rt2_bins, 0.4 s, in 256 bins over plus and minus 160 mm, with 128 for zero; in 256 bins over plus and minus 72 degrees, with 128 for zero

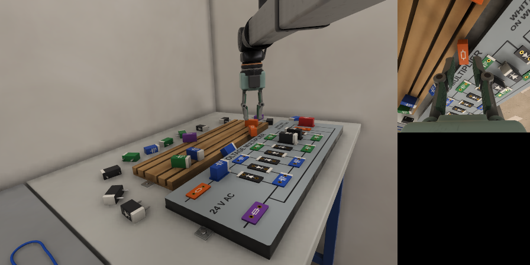R 598 -653 85, 0 0 -100, -81 -59 0, 30. Base. Camera 279 -12 256, 63 -72 -30, -77 -63 -9

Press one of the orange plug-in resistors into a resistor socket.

0 128 129 98 128 128 130 176 128 128 128
